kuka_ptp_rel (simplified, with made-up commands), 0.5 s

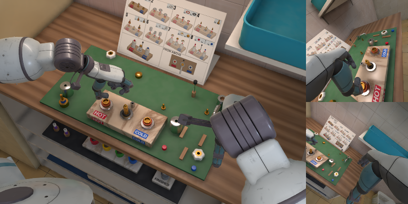R joints 145 47 -70 119 90 -88 48, 626 -79 365, 0 0 -100, 90 44 0, 119, tips 21 -14 152, 30 130 154, 6 130 155. L joints 116 91 -74 128 83 -58 16, 598 382 100, 1 0 -100, -91 41 -1, 21, tips 24 -29 133, 25 -87 136, 8 -54 93. Torso joints 275. Base. Camera 237 -276 1043, 38 46 -80, 76 -65 -1

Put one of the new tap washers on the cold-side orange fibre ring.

R: PTP_REL {A1 -0.07, A2 0.05, A3 -0.04, A4 0.16, A5 -0.06, A6 0.05, A7 0.10}
L: PTP_REL {A1 2.58, A2 -14.54, A3 -2.97, A4 -9.31, A5 -0.97, A6 -1.33, A7 -2.11}
SET_torso({t1 1.2})
